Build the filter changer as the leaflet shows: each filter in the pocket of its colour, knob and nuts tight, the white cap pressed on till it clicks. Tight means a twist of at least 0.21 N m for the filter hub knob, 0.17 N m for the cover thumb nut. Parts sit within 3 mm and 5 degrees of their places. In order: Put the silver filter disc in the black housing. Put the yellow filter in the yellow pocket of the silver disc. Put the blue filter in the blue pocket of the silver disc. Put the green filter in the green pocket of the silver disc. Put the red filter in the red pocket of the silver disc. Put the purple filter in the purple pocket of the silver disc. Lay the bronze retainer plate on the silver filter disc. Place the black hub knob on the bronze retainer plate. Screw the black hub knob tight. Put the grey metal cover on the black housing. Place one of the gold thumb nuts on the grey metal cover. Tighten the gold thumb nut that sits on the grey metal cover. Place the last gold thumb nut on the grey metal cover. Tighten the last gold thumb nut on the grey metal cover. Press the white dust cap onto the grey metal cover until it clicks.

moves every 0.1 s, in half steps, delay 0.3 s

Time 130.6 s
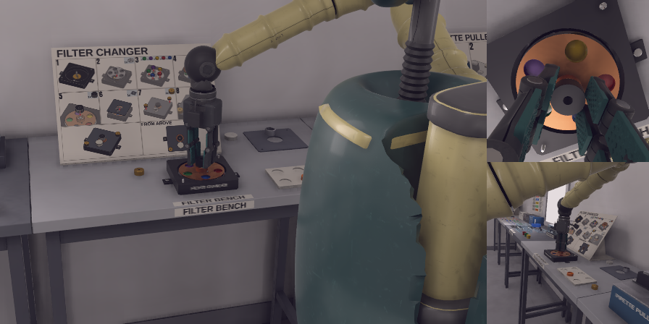C525 R481667617499600500593501462029e590562640

R500500500500396500500
R499500499500394500500
R499500499500396500500
R500500500500396500500e509538517
R500500500500394500500
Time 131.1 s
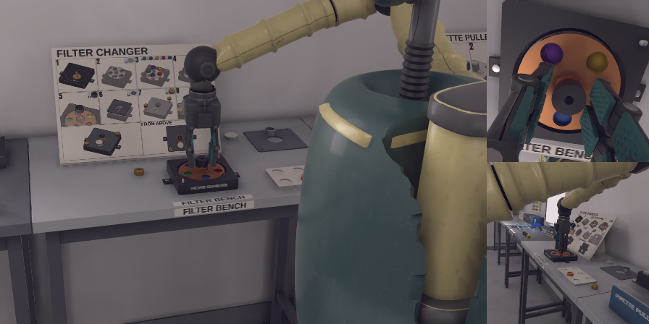C525 R481667617499600500592501538039e592570644

R500500500500394500500
R500500500500394500500
R500500500500396500500
R500500500500396500500e503530511
R499502499500396500500
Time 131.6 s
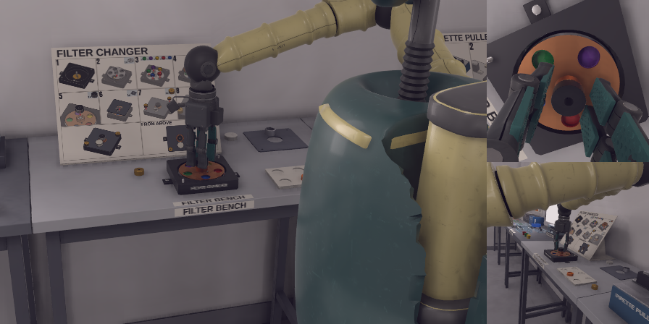C525 R481667617499600500518500598039e594579648

R499500499500396500500
R500500500500396500500
R500498500500398500500e502526507
R500500500501400499500
R499502499501400499500
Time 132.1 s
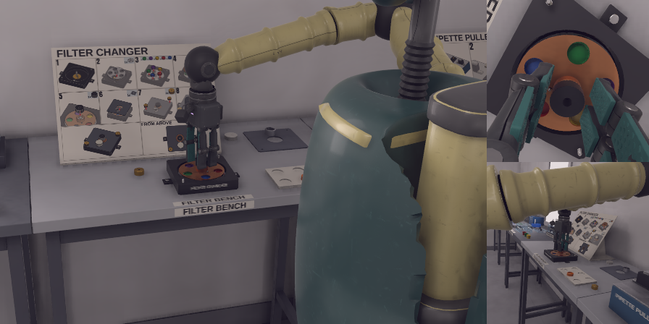C525 R481667617499600500422499562039e595586651

R499500499500400500500
R500500500500400500500e505526507
R500500500500400500500
R500500500499400499487
R500500497501430499500
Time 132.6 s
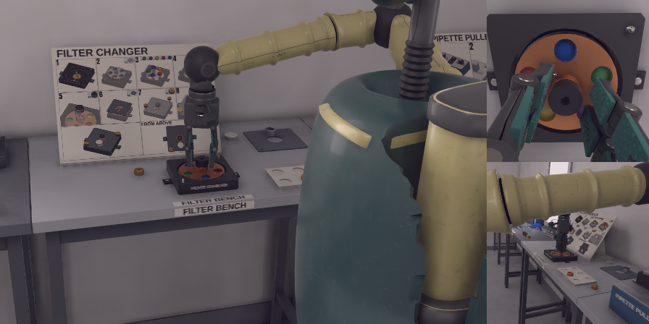C525 R481667617499600500402499481039e595592652

R500500497500480500500
R499502499500532500500
R499502499500574500500e499492499
R499502499500594500500
R497500497500600500500
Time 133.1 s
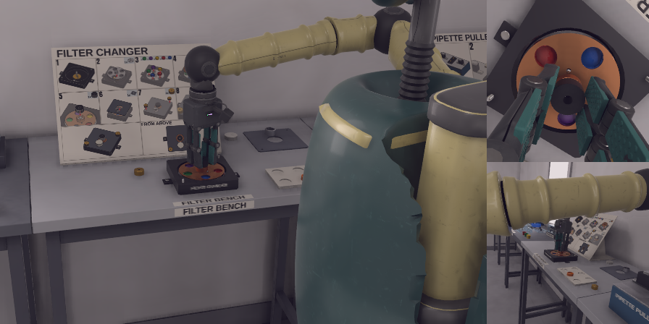C525 R481667617499600500412500452029e595593653

R497500497500602500500
R497500497501602501500e498486496
R497500497501602501500
R497500497499604501500
R497500497499604501500
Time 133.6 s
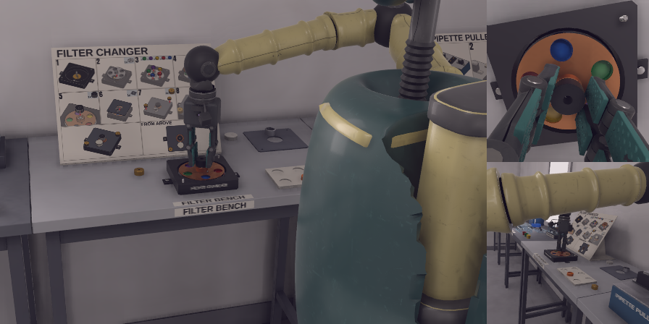C525 R481667617500600500406499533029e595589651

R497500497501604501500
R497500497501604501500
R497500497501606501500e498478493
R497500497499606501500
R497500497500608500500
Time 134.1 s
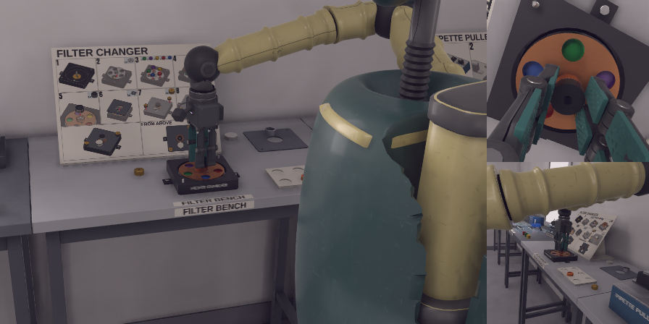C525 R481667617500600500474500597029e594582649

R497500497501608501500
R497500497501606501500
R499500499501606501500
R499500499500608500500e492472488
R499500499500608500500
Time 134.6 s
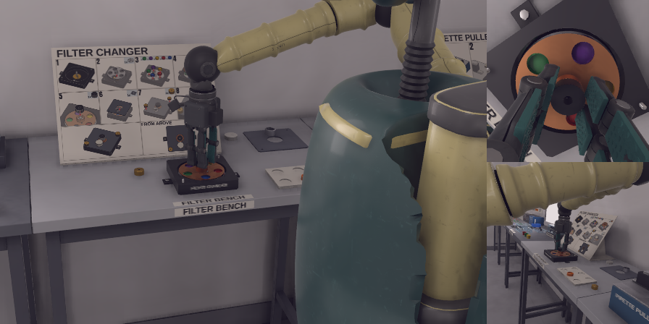C525 R481667617499600500567500574029e593575646

R499500499500606500500
R497500497500606500500
R499500499500592500500
R499500499500554500500
hold
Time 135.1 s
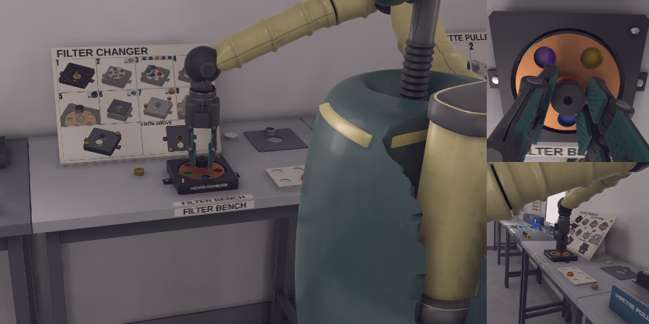C525 R481667617499600500599501484029e591566642

hold
R499500499500492500515
R499500499500478500510e502514507
R499500499500444500500
R500500500500412500500
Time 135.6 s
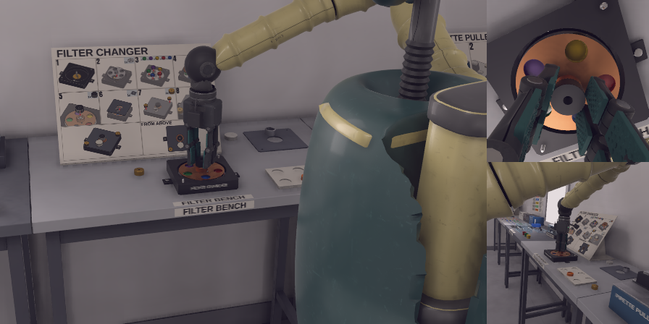C525 R481667617499600500593501465042e590563641

R500500500500398500500
R499500499500394500500
R500500500500394500500e509538517
R500500500500396500500
R500500500500394500500
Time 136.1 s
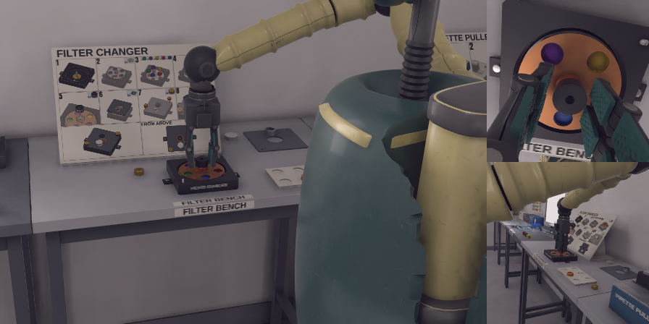C525 R481667617499600500592501538039e592571645

R500500500500394500500
R500500500500394500500e506534514
R500500500500396500500
R499500499500396500500
R499500499500394500500
